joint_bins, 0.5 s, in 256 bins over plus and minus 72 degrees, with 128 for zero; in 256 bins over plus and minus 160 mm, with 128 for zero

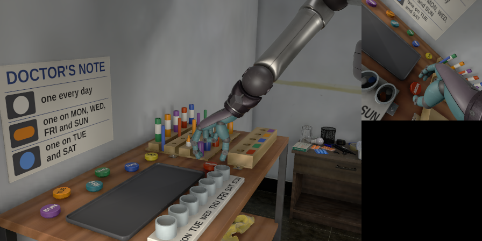R joints 73 87 47 114 21 -38 -87, 462 -146 42, 0 0 -100, 99 -14 0, 51, tips 15 14 124, 24 80 125, 6 80 125, -10 40 67, -21 39 60. Torso joints 804. Base. Camera 320 747 362, 24 -94 -24, -97 -25 0

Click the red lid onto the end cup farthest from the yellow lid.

128 133 126 124 123 128 129 136 128 128 128 128 128 128 128 128 128 128 128 128 128 128 128 128 128 128 128
